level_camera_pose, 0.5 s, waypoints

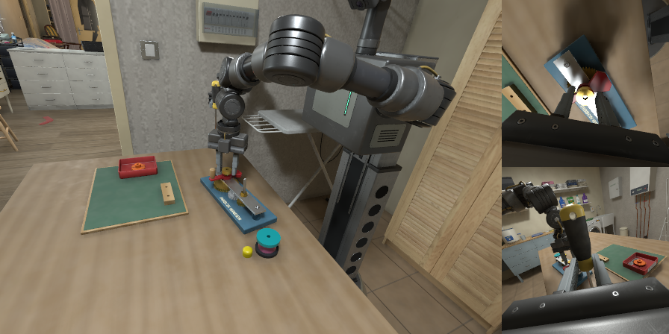R -113 246 946, -15 5 -99, -99 0 15, 26. L -45 379 685, 0 100 0, 97 0 -23, 38. Base. Camera 462, 4 47 88, 100 -8 0
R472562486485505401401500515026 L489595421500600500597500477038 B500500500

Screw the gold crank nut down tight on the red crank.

R472561486485505401401500515000 L488595421500600500561500579038
